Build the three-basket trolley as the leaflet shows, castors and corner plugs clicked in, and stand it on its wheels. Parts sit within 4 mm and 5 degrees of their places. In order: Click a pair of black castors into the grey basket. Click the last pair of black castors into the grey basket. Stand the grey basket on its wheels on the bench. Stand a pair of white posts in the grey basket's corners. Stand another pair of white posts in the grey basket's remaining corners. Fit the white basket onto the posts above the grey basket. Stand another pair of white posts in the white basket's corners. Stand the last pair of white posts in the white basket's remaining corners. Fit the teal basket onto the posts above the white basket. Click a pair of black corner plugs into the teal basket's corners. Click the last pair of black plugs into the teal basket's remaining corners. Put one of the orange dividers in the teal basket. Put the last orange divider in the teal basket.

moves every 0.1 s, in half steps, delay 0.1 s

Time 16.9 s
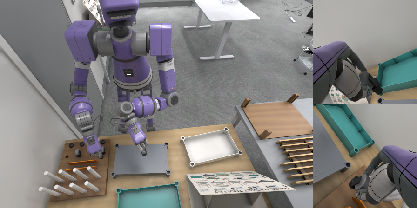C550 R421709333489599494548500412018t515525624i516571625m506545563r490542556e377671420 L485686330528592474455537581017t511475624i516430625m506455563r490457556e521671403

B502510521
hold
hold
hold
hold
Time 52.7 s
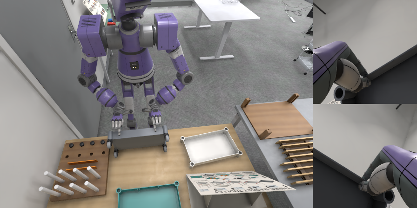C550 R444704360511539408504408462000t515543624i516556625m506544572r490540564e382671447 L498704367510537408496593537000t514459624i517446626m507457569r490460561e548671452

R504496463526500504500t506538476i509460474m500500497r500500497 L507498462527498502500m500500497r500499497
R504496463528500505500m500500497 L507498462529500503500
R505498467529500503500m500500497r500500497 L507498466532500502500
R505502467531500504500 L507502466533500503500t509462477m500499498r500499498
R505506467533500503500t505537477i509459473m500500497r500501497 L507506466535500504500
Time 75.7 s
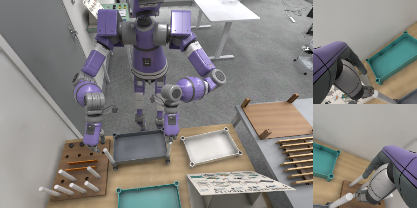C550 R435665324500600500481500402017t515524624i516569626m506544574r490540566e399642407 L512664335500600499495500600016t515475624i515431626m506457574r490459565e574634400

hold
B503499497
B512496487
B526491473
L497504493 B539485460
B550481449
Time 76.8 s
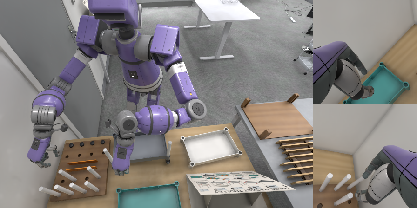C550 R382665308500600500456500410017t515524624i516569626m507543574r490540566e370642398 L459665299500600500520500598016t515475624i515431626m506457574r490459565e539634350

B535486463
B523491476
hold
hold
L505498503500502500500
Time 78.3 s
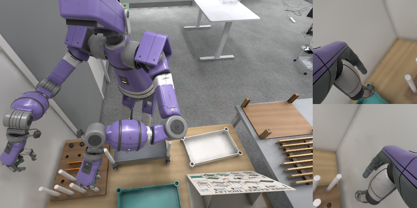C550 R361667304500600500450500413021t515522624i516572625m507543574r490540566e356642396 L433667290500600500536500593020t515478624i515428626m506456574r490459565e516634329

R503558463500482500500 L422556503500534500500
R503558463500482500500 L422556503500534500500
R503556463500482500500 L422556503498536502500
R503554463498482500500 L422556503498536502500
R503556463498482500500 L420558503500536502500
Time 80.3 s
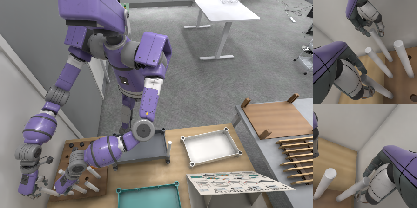C550 R362704287500600501477501403018t515523624i516569626m506543574r490540566e371646384 L397704291500600500580500560016t515476624i515432626m506456574r490459565e485644334

R500500500t500503500i500495500 Lt500496500i500506500
Rt500504500i500494500 Lt499496500i500506500
Rt500504500i500494500 Lt499495500i500507500
Rt500504500i500494500 L500500500t500495500i501507500
Rt500504500i501494500 Lt500498500i500504499
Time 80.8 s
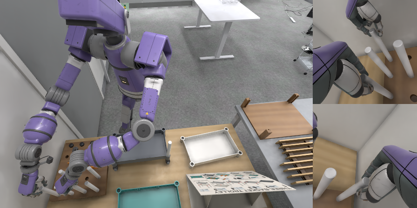C550 R362704287500600500477500403009t515528624i515561626m507543574r490540566e371646384 L397704291500600500580500560007t515471625i515439626m506456574r490459565e485644334

Rt500499500i500497499 Lt501492497i502509496m500500499r500500499
Rt500505499i501493498m500500499r500500499 Lt501486495i502514494m500500497r500500497
Rt501511497i502489496m500500497r500500497 Lt502483494i503515494
Rt501516495i502487495 Lm500500497r500500497
Rm500500497r500500497 Lm500500497r500500497
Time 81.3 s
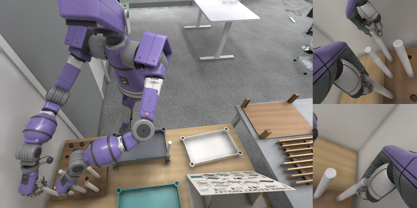C550 R362704287500600500477500403007t515529624i516558625m507543573r490540564e371646384 L397704291500600500580500560005t515470624i516441625m506456571r490459563e485644334

Rt502516496i503486495m500500497r500500497 Li502515494m500500497
Rm500500497 L500498500m500500497r500500497
Ri502485495m500500497r500500497
Ri502484494m500500497r500501497 L500498500m500500497r500499497
Rt502515495m500500497
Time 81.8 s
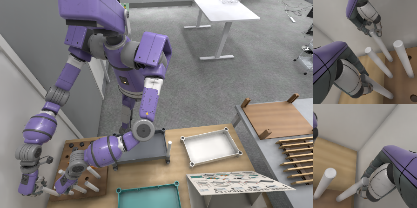C550 R362704287500600500477500403006t515530624i516558626m507544568r490540560e371646384 L397704291500600500580500560005t515469624i516441625m507456567r490459559e485644334

Rm500500497r500501497
Lm500500497r500499499
R500486500m500501497r500501498 L500488500
R500464500 L500464500
R500438502 L507442495
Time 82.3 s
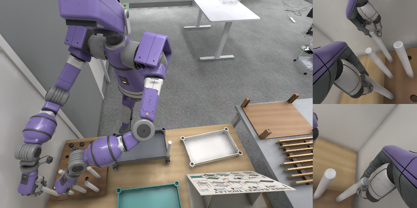C550 R362703287500600500477500403006t515530624i517558626m507544564r490542556e370646384 L397703291500600500580500560005t515469624i516441625m507456563r490458557e485644334

R503420510500504500500 L520434485500502500500
R506408517500508500500e466484517 L538434471500506498500
R509398525500512500500e464480517 L556434454500508498500
R512390531500516500500t503516495r500501500 L569434444500510500500
R513390535502518500500 L573438442502510500500
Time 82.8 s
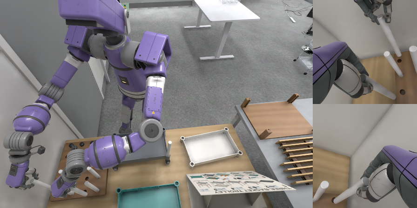C550 R363680291500600499471499404006t515530624i517558626m507545563r490542556e363643388 L406686284500600499582500557005t515469624i516441625m507456563r490458556e493638329

R513388535502518500500 L573438442502510500500
R512388533502516500500 L571440444500510500500
R512388533502516500500 L571440444500510500500e539460487
R512386533502516500500 L575436439500510500500
R510412527502512500500 L558450454
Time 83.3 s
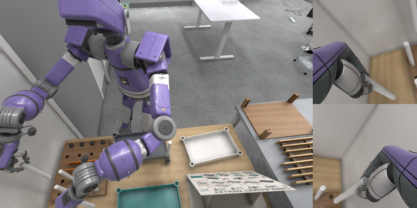C550 R367652300499600500457499410006t515530624i517558626m507545563r490543556e358636388 L424670269500600500587500549005t515469624i516441625m507456563r490458556e504628325

R506454513 L529476478
R501488504502502498500
Rt504516495 L498500500500502500500
hold
L500500500500500500500
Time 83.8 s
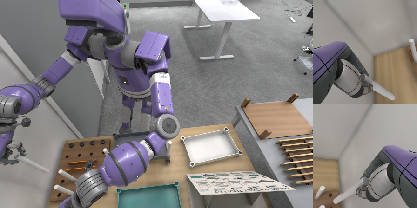C550 R368643302500600500453500412006t516530624i517558626m507545563r490543556e357632386 L430665264500600500589500546005t515469624i516441625m507456563r490458556e507624323

hold
hold
L500500500 B496498505
B490493515
B482487527
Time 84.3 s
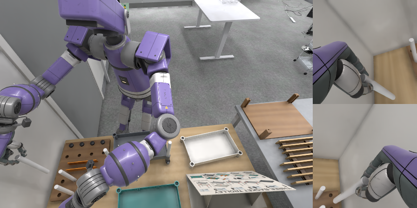C550 R369643302500600501454501411006t517530624i517558626m507545563r490543556e357632386 L431666265500600500588500547005t515469624i516441625m507456563r490458556e507624324

B475482538
Lt503484496i502515495m500499500r499499499 B469478547
B463473557
B458468565
B455465571
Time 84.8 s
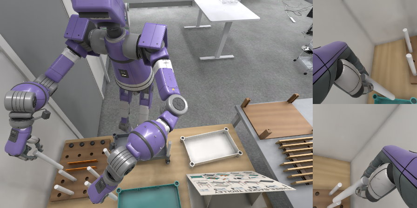C550 R385643307500600501468501405006t517530624i517558626m507545563r490543556e360632388 L453666281500600500579500561006t516469624i516441626m507455563r489457556e517624348

B451461577
B448459581
B447459583
B447458585
B448458584
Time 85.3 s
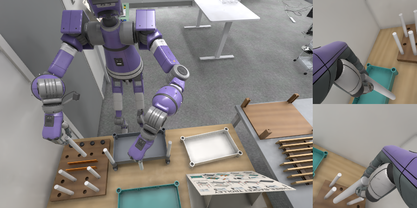C550 R410643323500600501496501400006t517530624i517558626m507545563r490543556e364632393 L482665316500600500559500581006t516469624i516440626m507455563r489457556e525624397

Rt501516495 B449460580
B451462576
R501500498 B454465572
B459469564
B464472557
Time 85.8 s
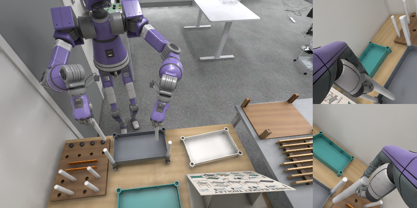C550 R429643345500600500524500403006t517530624i517558626m507545563r490543556e366632399 L500665358500600499535501594006t516469624i516440626m507455563r489457556e520624448

B469477549
B476483537
B482488527
B490493516
Lt501485495i503516494
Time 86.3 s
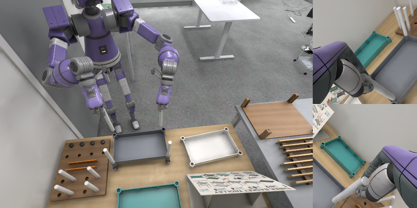C550 R437643357500600500537500407006t517530624i517558626m507545563r490543556e366632402 L505665381500600499521500598006t516469624i516440626m507455563r489457556e510624476

hold
hold
hold
hold
hold
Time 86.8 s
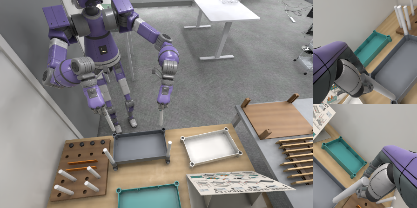C550 R437643357500600500538500407006t517530624i517558626m507545563r490543556e367632403 L506665381500600500521500598006t516469624i516441626m507455563r489457556e510624477

hold
hold
R492532515500508500500 L506512500
R481566529500516500500 L510522501500502500500
R478588536500520500500 L514532502
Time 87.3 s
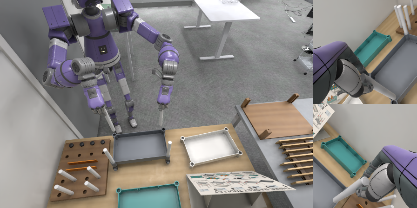C550 R436647359500600500534500406006t517530624i517558626m507545563r490543556e366633403 L507667381500600500521500598006t516469624i516441626m507455563r489457556e510624477

R479582535500520500500 L513528501
R479586538500520500500 L513530501
R479584535500520500500 L510530501500502500500
R482584532500518500500 L510530501
R483580528501514501500e480534528 L508528500
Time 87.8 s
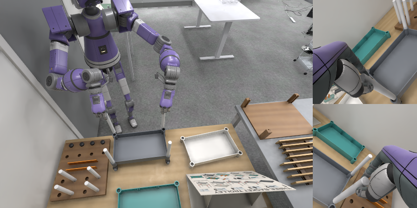C550 R431669368501600500517500401006t517530624i517558626m507545563r490543556e359647411 L510675381500600500523500597006t516469624i516441626m507455563r489457556e508628477

R491550516499508501500 L506518500
R497518506
R501502501500500500500
hold
hold
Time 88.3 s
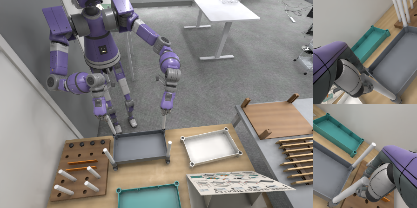C550 R429678371500600500512500401006t517530624i517558626m507545563r490543556e356652415 L511678381500600500523500597006t516469624i516441626m507455563r489457556e507629477

hold
hold
hold
R496500496 L501502499
R491502492 L503502497
L503502497
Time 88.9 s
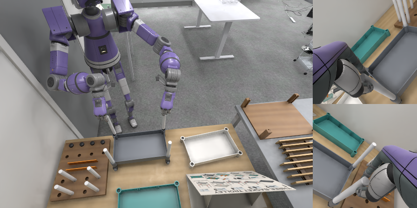C550 R429678371500600500512500401006t517530624i517558626m507545563r490543556e356652415 L511678381500600500523500597006t516469624i516441626m507455563r489457556e507629477

hold
hold
hold
R500502500 L500502500
R501506501 L500504500
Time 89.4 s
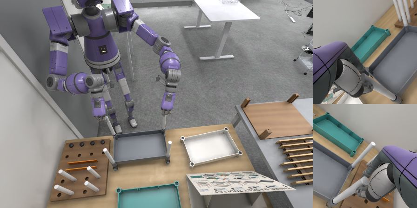C550 R428678370500600500512500401006t517530624i517558626m507545563r490543556e355652415 L511678381500600500523500597006t516469624i516441626m507455563r489457556e507629476

R501508501 L500508500
R501510501 L500510500
R500510500 L500510500
R500508500 L500508500
R500506500 L500506500
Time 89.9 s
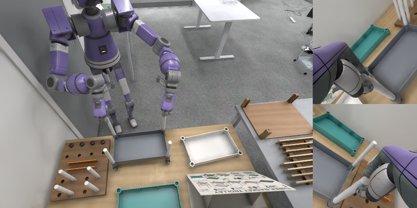C550 R428680370500600500512500401006t517530624i517558626m507545563r490543556e355653416 L511680381500600500523500597006t516469624i516441626m507455563r489457556e507630476

R500506500 L500504500
R500506500 L500504500
R500504500 L500504500
R500506500 L500506500
R501508501 L500508500
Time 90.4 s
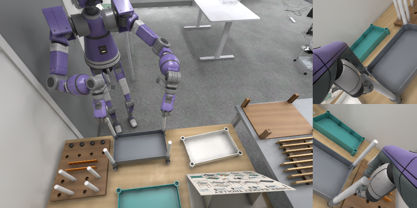C550 R428682370500600500512500401006t517530624i517558626m507545563r490543556e355653416 L511682381500600500523500597006t516469624i516441626m507455563r489457556e506630476

R501510501 L500510500
R501510501 L500510500
R500510500 L500510500
R500512500 L500512500
R500512500 L500512500
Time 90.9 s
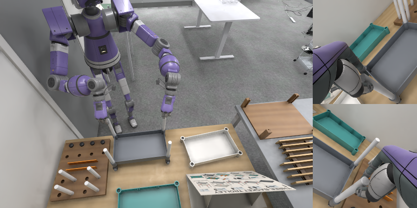C550 R428684370500600500512500401006t517530624i517558626m507545563r490543556e355654417 L511684381500600500522500597006t516469624i516441626m507455563r489457556e506631476

R500512500 L500512500
R500508500 L500510500
hold
hold
Rt501508498i500492497 L500502500t501492498i501508498
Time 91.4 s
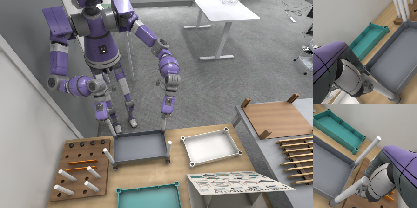C550 R428686370500600500512500401006t517530624i517558626m507545563r490543556e355654418 L511686381500600500522500597006t516469624i516441626m507455563r489457556e505632476

R500502500t500499500i500499500 L500500500t500499500i500500501
R500500500i500501500 Lt500501500i500499500
R500498500t500498500i500502500 L500492500t500502500i500499499
R500490500t500498500i500502500 L500454503t500502500i500499499
R500480500t500498500i500503500 L499414507497498500500t500503500i500498500
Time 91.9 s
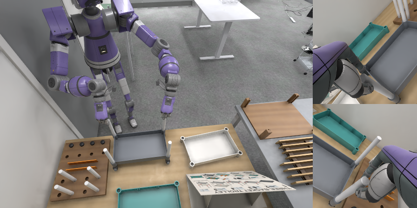C550 R428686370500600500512500401009t517528624i517560626m507545563r490543556e355655418 L511685381500600500523500597009t515471624i516439626m507455563r489457556e505632476

R500474500t500494500i500509500m500500503r500498504 L494394524494492500500t500506500i499492500m500502503r500502504e542464543
R499474501500502500500t499496500i499508500m500500505r500499505 L486396542490488502500t500504500m500502505r501503506e548470563
R500472500t499498500m500500507r500499505 L485398552489486500500m500501508r501502507e547474573
R500474500m500500506r500499505 L484400556487484502500r500501506e541476570
R499472499m500500505r500499504 L484396556486482501500m499499506r500500504e534472566
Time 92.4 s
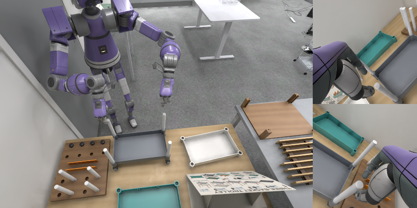C550 R428680370500600500511500401018t516524624i516569626m507544569r490542561e355653416 L509659389501600492514507599017t515476624i515431626m507457569r490459562e515625488

R497472500m500499504r500499504 L483398555486482501500m499500502r500500503e527470560
R497472497 L481398556486482501500m500500502e524466554
R494476497499502501500 L483400557487484502500m500500501
R493476496499504501500 L484400556487484502500
R493474496i499500499 L484398553487484502500m500500501
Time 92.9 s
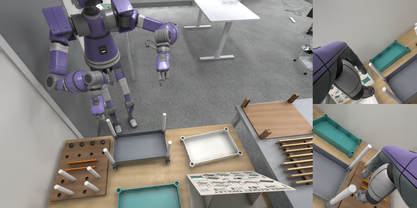C550 R427673370500600499511499401017t516524624i516569626m507543574r490541566e356651414 L504633403503598480498521598017t515476624i515430626m506457573r490459566e522617503

R493474496499502499500 L484400553487484502500
R491474498499504499500i499500500 L483398555487484502500
R491474498 L483398557487482499500
R494476497499502501500e501486490 L484408550489484500500
Re500488492 L490442532493490502500
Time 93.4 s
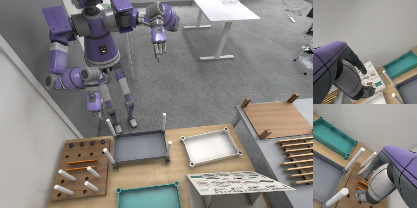C550 R425666369500600499508499400018t516524624i515570626m507543574r490541566e356649413 L500607417507595468483533593017t515476624i515430626m506457574r490459566e525608511

R500496500 L498478511
hold
hold
hold
hold
B501501502
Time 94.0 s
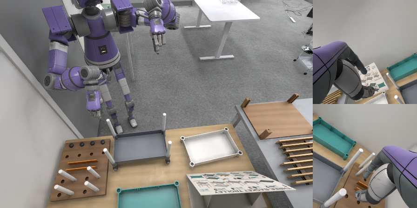C550 R425665369500600498508498400018t516524624i515570626m507543574r490541566e356647411 L499601420507594467480534592017t515476624i515430626m506457574r490459566e525605512

B506505507
B512510515
L504504498500500500500 B518515524
L506504497 B524520533
B529525540
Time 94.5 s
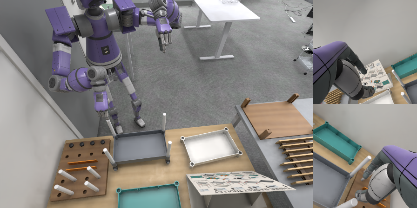C550 R438665368500600498513498401018t516524624i515570626m507543574r490541566e364647408 L509602422509594467476534591017t515476624i515430626m506457574r490459566e530605515

B534530547
B537534552
R503500500 B541537557
B543538560
B545541564
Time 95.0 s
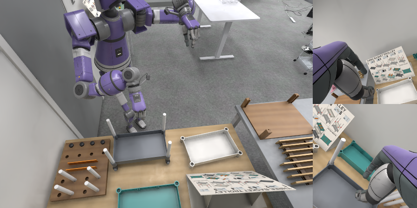C550 R486665369500600498530498405018t516524624i515570626m507543574r490541566e404647396 L546602435514594469460534585017t515476624i515430626m506457574r490459566e548606529

B545541564
B545542564
B546542566
B544540563
B542538559
